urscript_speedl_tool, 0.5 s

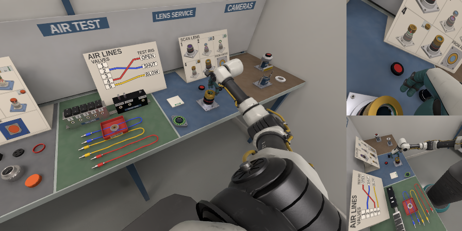R 239 508 678, 0 100 0, -10 0 99, 57, tips 4 13 122, 24 85 125, 6 86 126, -10 43 56, -22 42 51. Base. Head -36 46. Camera 1477, 1 73 68, 100 -1 0

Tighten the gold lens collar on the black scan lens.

speedl(in_tool([0.024, -0.038, -0.001, -0.01, 0.00, -0.15]), a=5)
rq_move(80)
set_thumb([0.019, 0.010, 0.005])
set_index([0.000, 0.000, 0.000])
set_middle([0.000, 0.000, 0.000])
set_ring([0.001, -0.003, 0.012])
set_little([0.001, -0.002, 0.008])
set_base([-0.001, 0.001, 0.001])
set_head([0.00, 0.00])
